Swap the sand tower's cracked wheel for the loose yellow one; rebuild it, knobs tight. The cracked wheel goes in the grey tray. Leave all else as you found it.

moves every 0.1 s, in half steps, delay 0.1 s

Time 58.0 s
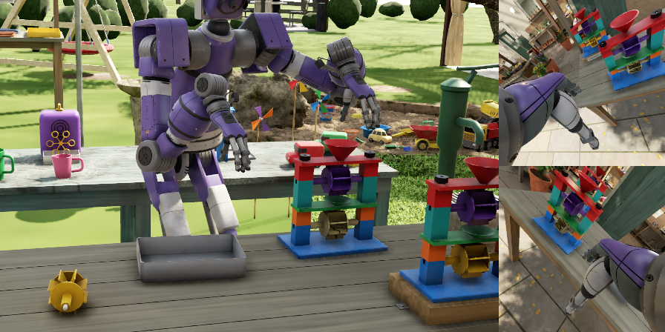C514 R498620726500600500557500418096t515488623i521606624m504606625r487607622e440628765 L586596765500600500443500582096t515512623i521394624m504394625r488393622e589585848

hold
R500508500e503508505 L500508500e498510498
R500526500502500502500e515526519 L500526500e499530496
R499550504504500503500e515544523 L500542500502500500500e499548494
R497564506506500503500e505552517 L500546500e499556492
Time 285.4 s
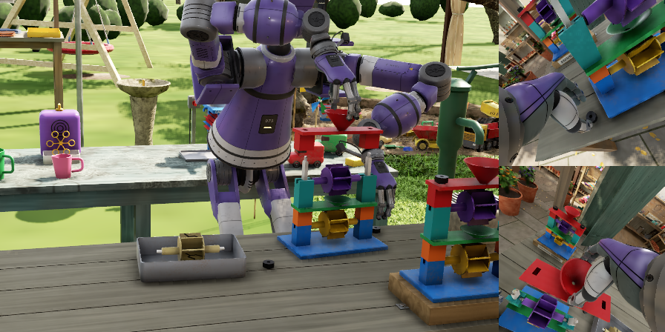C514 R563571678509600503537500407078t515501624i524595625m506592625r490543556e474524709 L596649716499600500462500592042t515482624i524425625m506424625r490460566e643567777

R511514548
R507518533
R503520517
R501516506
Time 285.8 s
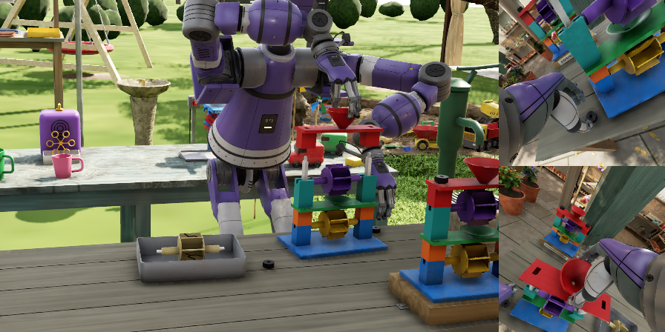C514 R565575686509600503537500407078t515501624i524595625m506592625r490543556e475524709 L596649716499600500462500592042t515482624i524425625m506424625r490460566e643567777

R500508500
hold
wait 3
R500502500500502500500
R500506500502502498500
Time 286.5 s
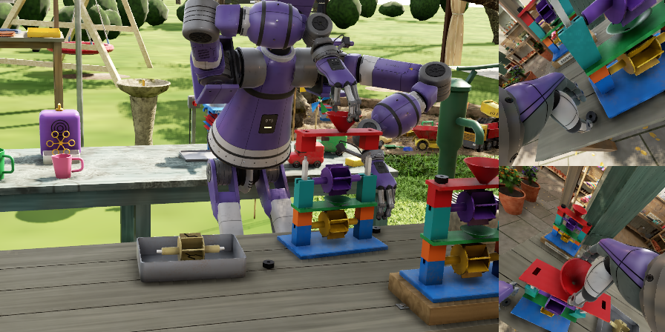C514 R565576686509600504537500407078t515501624i524595625m506592625r490543556e475525708 L596649716499600500462500592042t515482624i524425625m506424625r490460566e643567777

R500508500
R500508500502502498500
R500508500502502498500
R500510500
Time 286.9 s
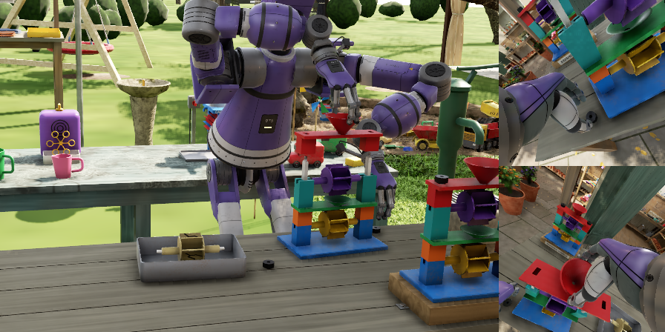C514 R565578686510599505535501406078t515501624i524595625m506592625r490543556e475526708 L596649716499600500462500592042t515482624i524425625m506424625r490460566e643567777

R500510500502500498500
R500510500
R500508500
R500510500
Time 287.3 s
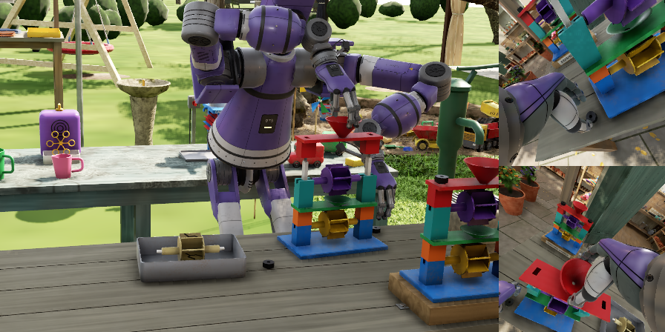C514 R565580686511599506535502406078t515501624i524595625m506592625r490543556e475527707 L596649716499600500462500592042t515482624i524425625m506424625r490460566e643567777

R500510500
R500512500
R500510500
R500510500
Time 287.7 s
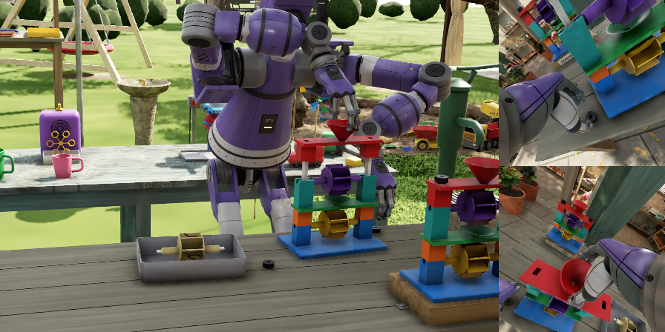C514 R565582686511599506535502406078t515501624i524595625m506592625r490543556e475528707 L596649716499600500462500592042t515482624i524425625m506424625r490460566e643567777

R500508500
R500508500
R500506500
Re500496502
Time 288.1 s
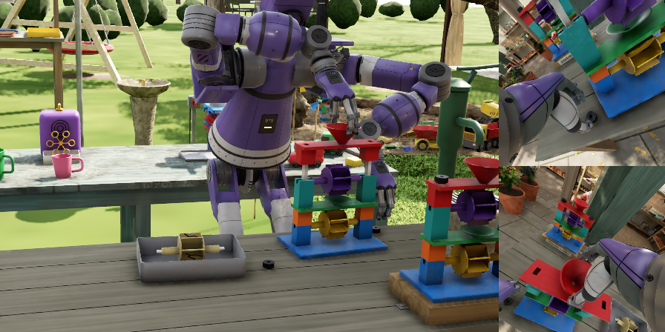C514 R565584686511599506535502406078t515501624i524595625m506592625r490543556e475529706 L596649716499600500462500592042t515482624i524425625m506424625r490460566e643567777

hold
hold
hold
R500514500
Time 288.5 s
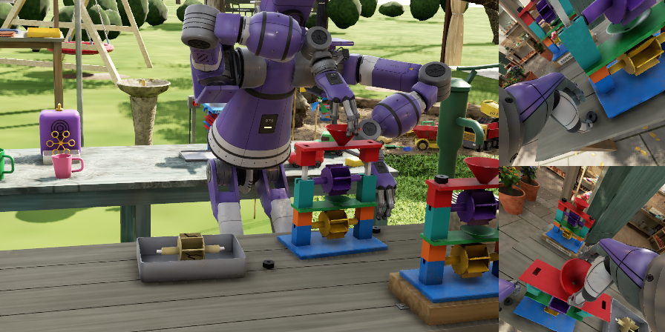C514 R565585686511599506535502406078t515501624i524595625m506592625r490543556e475529707 L596649716499600500462500592042t515482624i524425625m506424625r490460566e643567777

R500530500
R500540500
R498538500
R500528500
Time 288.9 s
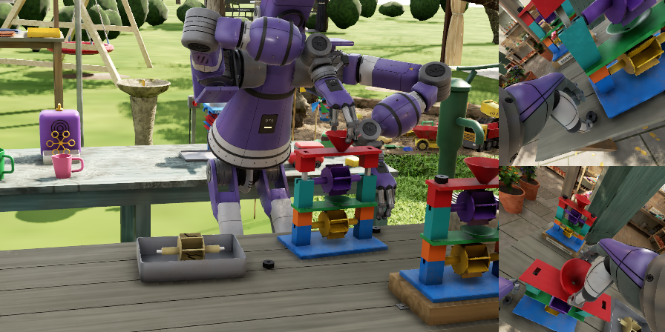C514 R565591686511599506535502406078t515501624i524595625m506592625r490543556e476532705 L596649716499600500462500592042t515482624i524425625m506424625r490460566e643567777

R500522502t502518500i500490501m499493500
Rt501506500i500497500m500497500
Rt500499500i500501500m500501500
Rt500499500i500501500m500501500
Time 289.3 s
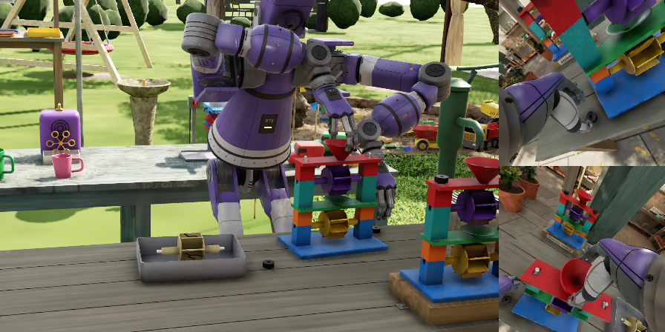C514 R565594686511599506535502406079t515500624i524595625m506592625r490543556e476533704 L596649716499600500462500592042t515482624i524425625m506424625r490460566e643567777

Rt500499500i500502500m500502500
Rt500498500i500502500m500502500
Rt500495500i500505500m500507500r500499502
Rt500490499i500506500m500511500r500499505
Ri500505500m500510500r500497506
